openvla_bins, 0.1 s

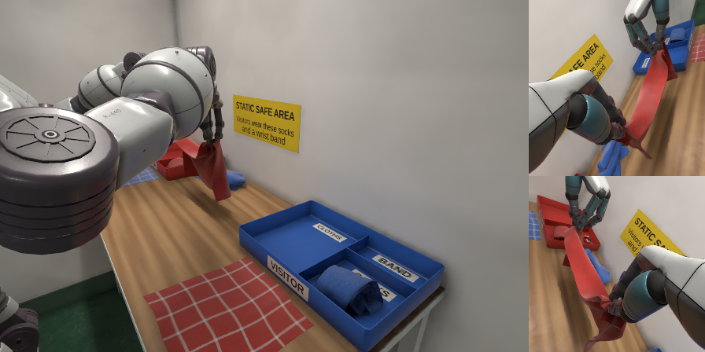R -160 -112 862, 1 88 48, 15 -48 87, 0, tips 21 45 154, 29 63 155, 5 62 154. L -300 -184 1041, 13 93 34, -98 6 20, 0, tips 19 -45 154, 31 -62 155, 5 -62 154. Base. Camera 477, 1 -93 -36

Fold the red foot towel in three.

128 128 128 128 128 128 0 128 128 128 128 128 128 128 128 128 128 128 128 128 128 128 0 128 128 128 128 128 128 128 128 128 128 128 128
